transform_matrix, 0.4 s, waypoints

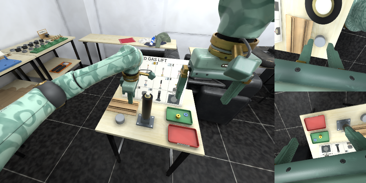R 393 -124 1149, 0 0 -100, 0 100 0, 110. L 518 102 975, 0 1 -100, -100 5 0, 33. Base. Head 9 43. Camera 155 14 1362, 73 12 -68, 17 -99 0
right matrix: -1.000 0.000 -0.001 0.393 0.000 1.000 -0.001 -0.124 0.001 -0.001 -1.000 1.149; gripper: 0.110
left matrix: -0.052 -0.999 0.000 0.518 -0.999 0.052 0.011 0.102 -0.011 0.000 -1.000 0.975; gripper: 0.033
base: 0.000 0.000 0.000
head: 0.166 0.744

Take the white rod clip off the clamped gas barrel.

left matrix: -0.052 -0.999 -0.002 0.526 -0.999 0.052 0.009 0.036 -0.009 0.002 -1.000 1.046
